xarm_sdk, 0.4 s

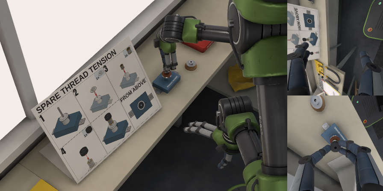R 552 -68 101, -3 0 -100, -87 48 2, 18, tips 0 -19 145, 12 16 146, -12 16 146. L 200 184 188, 57 0 -82, -82 0 -57, 126, tips 0 75 145, 12 -74 147, -12 -74 147. Base. Camera -194 878 1349, 44 -48 -76, -76 -65 -2
right.set_servo_cartesian([551.5, -68.4, 101.1, 178.6, -0.7, -119.0])
right.set_gripper_position(118)
right.move_thumb(0.0, -18.6, 144.7)
right.move_index(11.5, 16.5, 145.8)
right.move_middle(-11.5, 15.7, 146.2)
left.set_servo_cartesian([200.1, 183.9, 187.8, -145.1, -0.1, -90.0])
left.set_gripper_position(850)
left.move_thumb(0.0, 75.2, 145.4)
left.move_index(11.5, -74.1, 146.5)
left.move_middle(-11.5, -74.1, 146.5)
base.move(0.0, 0.0, 0.0)

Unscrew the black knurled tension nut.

right.set_servo_cartesian([552.6, -68.1, 101.4, 179.7, 0.1, -113.6])
right.set_gripper_position(170)
right.move_thumb(0.0, -23.1, 144.9)
right.move_index(11.5, 21.3, 146.0)
right.move_middle(-11.5, 20.1, 146.3)
left.set_servo_cartesian([200.2, 184.3, 187.7, -145.0, -0.1, -90.0])
base.move(-0.2, 0.1, 0.0)
